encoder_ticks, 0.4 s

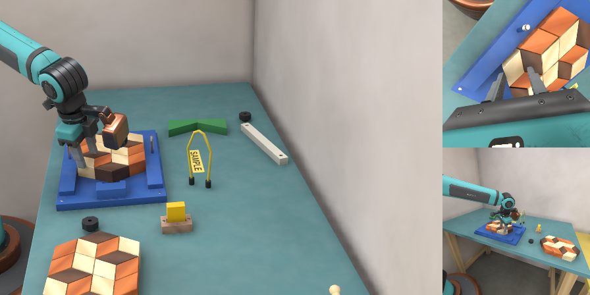R joints 58 -9 115 14 78 -17, 361 -381 70, 18 17 -97, 69 68 25, 47. Base. Camera 111 -1746 757, 37 82 -44, 91 -41 0
2710,1946,3354,2212,2930,1860,47,0,0,2048

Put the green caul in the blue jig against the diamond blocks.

2561,1952,3312,2168,2927,1839,77,0,0,2048
